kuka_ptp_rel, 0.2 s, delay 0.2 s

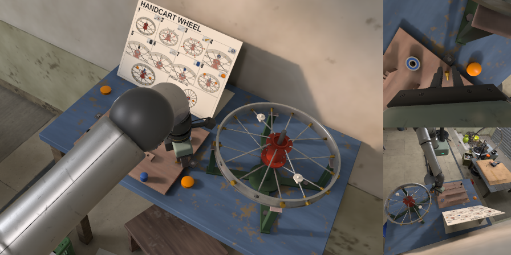R joints 21 59 27 87 -50 40 -101, 648 -58 13, 11 -13 -99, -73 -68 0, 22. Torso joints 548. Camera 37 -334 916, 61 26 -75, 48 -87 9

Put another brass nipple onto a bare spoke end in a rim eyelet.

GRIP(0.0)
